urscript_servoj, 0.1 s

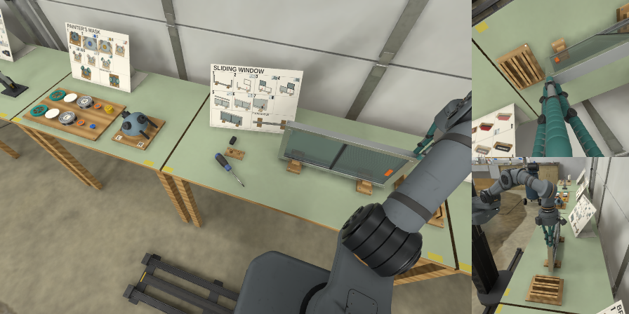R joints 7 20 54 52 -26 88 110, 650 -242 250, 1 -1 -100, -30 96 -1, 14. Torso joints 876. Base. Camera 7 193 880, 54 20 -82, 34 -94 0
servoj([0.1240, 0.3463, 0.9376, 0.9109, -0.4510, 1.5283, 1.9251])
rq_move(228)
set_torso([0.876])
set_base([0.000, 0.000, 0.0000])

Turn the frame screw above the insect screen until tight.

servoj([0.1962, 0.2508, 0.9210, 0.9435, -0.4476, 1.5118, 1.4497])
rq_move(210)
set_base([0.000, 0.000, 0.0001])
